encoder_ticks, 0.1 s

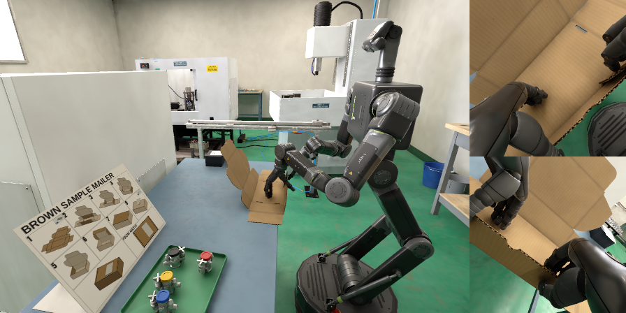R joints 3 20 -46 123 -17 -79 48, 346 -73 852, 14 0 -99, 99 4 14, 11, tips 15 37 123, 21 61 124, 4 64 124, -12 60 122, -27 62 109. L joints 27 18 -45 101 28 -95 36, 374 67 840, -42 3 -91, -88 22 41, 96, tips 16 13 123, 21 -106 124, 4 -103 124, -12 -107 121, -28 -104 102. Torso joints 378. Base. Camera 385 1133 1409, 18 -92 -34, -98 -19 -2
2084,2279,1521,3447,1856,1144,2600,11,15,37,123,21,61,124,4,64,124,-12,60,122,-27,62,109,2358,2253,1539,3202,2370,966,2457,96,16,13,123,21,-106,124,4,-103,124,-12,-107,121,-28,-104,102,378,0,0,2048

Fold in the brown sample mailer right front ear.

2085,2283,1524,3448,1858,1147,2599,10,15,37,122,21,59,124,4,62,124,-12,60,122,-27,61,109,2357,2249,1540,3170,2388,970,2443,96,15,12,123,21,-106,124,6,-132,117,-12,-107,122,-28,-104,102,377,0,0,2048
